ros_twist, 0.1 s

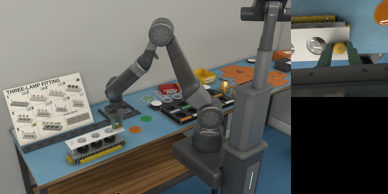R 403 300 107, 0 0 -100, 5 -100 0, 31. Base. Camera -808 946 975, 74 -50 -46, -56 -83 -1

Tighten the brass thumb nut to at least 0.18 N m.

twist: {linear: {x: 0.005, y: -0.003, z: 0.001}, angular: {x: -0.02, y: 0.01, z: 0.26}}
gripper: {position: 0.020}
cmd_vel: {linear: {x: 0.000, y: 0.000}, angular: {z: 0.00}}
